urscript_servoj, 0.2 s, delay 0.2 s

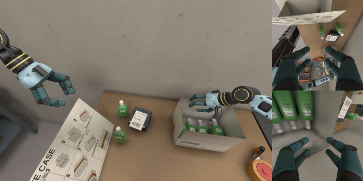R joints 31 74 -49 99 96 -48 -67, 501 -313 217, 36 44 -82, 11 85 51, 44, tips 19 -30 131, 19 30 131, -19 30 131, -19 -30 131. L joints 85 77 -73 110 -58 91 21, 396 253 418, -13 -48 -87, 97 -26 -1, 38, tips 19 27 131, 19 -27 132, -19 -27 131, -19 27 131. Torso joints 918. Base. Head 0 49. Camera 131 0 756, 66 0 -75, 0 -100 0
servoj([0.5495, 1.2946, -0.8465, 1.7323, 1.6774, -0.8340, -1.1742]) # right
rq_move(154) # right
set_thumb([0.019, -0.030, 0.131]) # right
set_index([0.019, 0.030, 0.131]) # right
set_middle([-0.019, 0.030, 0.131]) # right
set_ring([-0.019, -0.030, 0.131]) # right
servoj([1.4777, 1.3496, -1.2708, 1.9208, -1.0204, 1.5963, 0.3746]) # left
rq_move(168) # left
set_thumb([0.019, 0.027, 0.131]) # left
set_index([0.019, -0.027, 0.132]) # left
set_middle([-0.019, -0.027, 0.131]) # left
set_ring([-0.019, 0.027, 0.131]) # left
set_torso([0.918])
set_base([0.000, 0.000, 0.0000])
set_head([0.0005, 0.8505])

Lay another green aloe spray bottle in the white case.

servoj([0.6970, 1.1643, -0.8599, 1.8934, 1.4023, -0.9748, -0.8227]) # right
set_thumb([0.019, -0.031, 0.131]) # right
set_index([0.019, 0.031, 0.131]) # right
servoj([1.4776, 1.3488, -1.2711, 1.9185, -1.0211, 1.5967, 0.3733]) # left
set_middle([-0.019, -0.026, 0.131]) # left
set_base([0.000, 0.000, -0.0001])
set_head([-0.0011, 0.8502])
